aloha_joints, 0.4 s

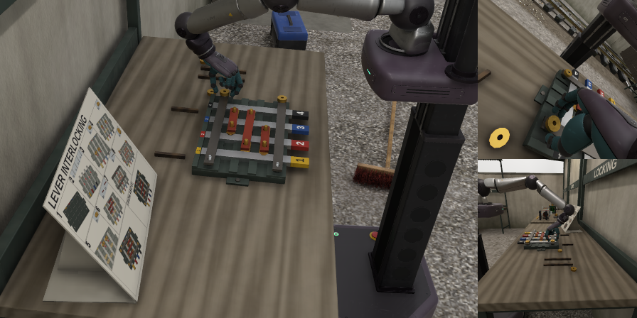R joints -9 83 -46 57 -141 -92 -24, 536 -120 64, 1 0 -100, -99 12 -1, 38, tips 15 20 124, 24 73 125, 6 73 125, -10 40 66, -22 39 59. Torso joints 844. Base. Camera 512 1410 951, -2 -80 -60, -100 -2 5
[-0.157, 1.442, -0.795, 1.001, -2.455, -1.605, -0.422, 0.39, 0.015, 0.020, 0.124, 0.024, 0.073, 0.125, 0.006, 0.073, 0.125, -0.010, 0.040, 0.066, -0.022, 0.039, 0.059, 0.844, 0.000, 0.000, 0.000]

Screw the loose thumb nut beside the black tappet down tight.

[-0.521, 1.483, -1.026, 1.308, -2.528, -1.190, -1.230, 0.39, 0.015, 0.021, 0.124, 0.024, 0.073, 0.125, 0.006, 0.073, 0.125, -0.010, 0.040, 0.065, -0.021, 0.039, 0.059, 0.844, 0.000, 0.000, 0.000]
